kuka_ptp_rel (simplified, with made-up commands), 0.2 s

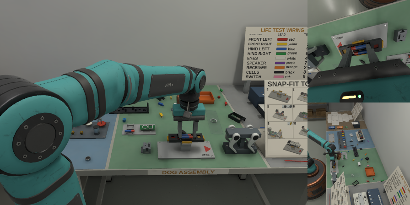R joints 20 -11 118 -1 72 -37, 504 -171 91, 0 -2 -100, -29 96 -2, 43. Camera -208 -238 616, 84 24 -48, 27 -96 0

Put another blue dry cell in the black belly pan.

PTP_REL {A1 0.00, A2 0.06, A3 0.42, A4 0.00, A5 -0.48, A6 0.01}
GRIP(37.4)
